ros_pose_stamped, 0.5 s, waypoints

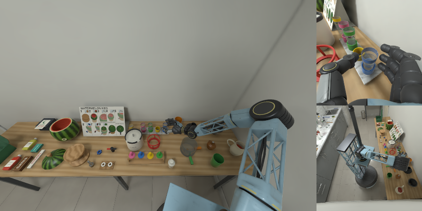R 650 406 101, 22 89 -40, 97 -24 2, 57, tips 0 -41 175, 30 38 178, 0 39 178, -30 38 178. Base. Head 22 41. Camera 18 235 934, 70 28 -66, 37 -93 0
pose: {position: {x: 0.6495, y: 0.4058, z: 0.1007}, orientation: {x: -0.654, y: -0.521, z: -0.437, w: 0.332}}
gripper: {position: 0.0567}
thumb: {thumb_x: 0.0000, thumb_y: -0.0411, thumb_z: 0.1755}
index: {index_x: 0.0303, index_y: 0.0384, index_z: 0.1779}
middle: {middle_x: 0.0000, middle_y: 0.0390, middle_z: 0.1779}
ring: {ring_x: -0.0303, ring_y: 0.0381, ring_z: 0.1776}
base: {forward: 0.0000, left: 0.0000, turn_left: 0.000}
head: {pan: 0.382, tilt: 0.721}

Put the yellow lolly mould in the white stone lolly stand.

pose: {position: {x: 0.6449, y: 0.4040, z: 0.1457}, orientation: {x: -0.652, y: -0.521, z: -0.440, w: 0.331}}
gripper: {position: 0.0572}
thumb: {thumb_x: 0.0000, thumb_y: -0.0412, thumb_z: 0.1754}
index: {index_x: 0.0303, index_y: 0.0394, index_z: 0.1779}
middle: {middle_x: 0.0000, middle_y: 0.0394, middle_z: 0.1780}
ring: {ring_x: -0.0303, ring_y: 0.0382, ring_z: 0.1776}
base: {forward: 0.0001, left: 0.0000, turn_left: 0.000}
head: {pan: 0.370, tilt: 0.717}
